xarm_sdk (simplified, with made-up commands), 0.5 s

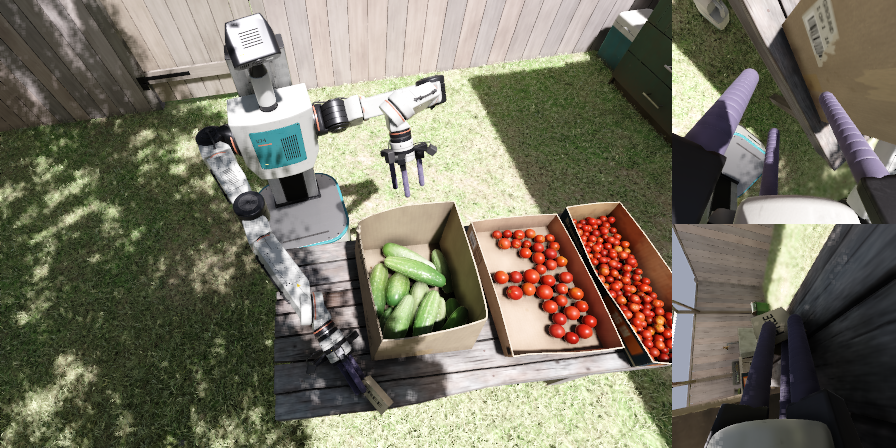R 1011 81 25, 88 34 -33, 13 -85 -51, 19. L 508 381 157, 50 4 -87, 81 -38 45, 81. Camera 1135 69 998, -55 6 -83, 23 97 -9
right.set_servo_cartesian([1011.1, 81.4, 25.0, -123.1, -52.4, -41.5])
right.set_gripper_position(137)
left.set_servo_cartesian([508.5, 380.7, 157.3, 152.8, -13.2, 71.2])
left.set_gripper_position(597)

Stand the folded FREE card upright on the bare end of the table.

right.set_servo_cartesian([1010.2, 84.2, 26.7, -121.2, -50.5, -44.2])
right.set_gripper_position(58)
left.set_servo_cartesian([508.5, 380.7, 157.4, 152.7, -13.2, 71.3])
